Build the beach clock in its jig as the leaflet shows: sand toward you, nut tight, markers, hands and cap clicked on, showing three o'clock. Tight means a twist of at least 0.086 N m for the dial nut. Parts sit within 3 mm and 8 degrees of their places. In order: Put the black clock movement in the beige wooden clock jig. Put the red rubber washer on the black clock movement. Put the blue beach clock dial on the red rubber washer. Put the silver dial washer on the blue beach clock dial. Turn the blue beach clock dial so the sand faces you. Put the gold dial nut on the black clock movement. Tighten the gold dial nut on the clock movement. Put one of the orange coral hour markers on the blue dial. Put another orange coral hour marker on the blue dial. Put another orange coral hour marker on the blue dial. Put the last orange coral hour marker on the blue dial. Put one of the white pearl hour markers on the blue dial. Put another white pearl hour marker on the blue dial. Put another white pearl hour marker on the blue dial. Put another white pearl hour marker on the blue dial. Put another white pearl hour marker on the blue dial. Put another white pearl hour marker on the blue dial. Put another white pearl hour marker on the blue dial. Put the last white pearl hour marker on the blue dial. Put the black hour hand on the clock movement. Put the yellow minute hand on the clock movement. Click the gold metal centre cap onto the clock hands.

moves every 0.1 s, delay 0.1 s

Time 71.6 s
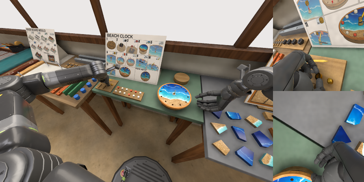C549 R577603324425556536550583476022t515529624i521565626m504565626r488565622l473567609e625562238 L441610371500600500543500410004t518467606i518440608m507456567r490458559l478460553e387551303

L538479486500493500500e525493523
L551487481500490501500e535494531
L557489480500488501500e545495535
L556490479500488500500e550498533
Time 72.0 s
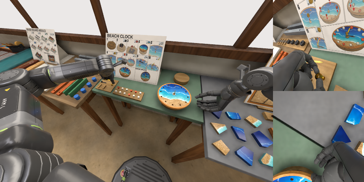C549 R577603324425556536550583476022t515529624i521565626m504565626r488565622l473567609e625562239 L456603366500600500552500415004t518467606i519440608m507456567r490458559l478460553e400549313

L556489480500489500500e553496530
L555490479499489500500e556487526
L556489479499489500500e560476522
L555489480500489500500e563469516
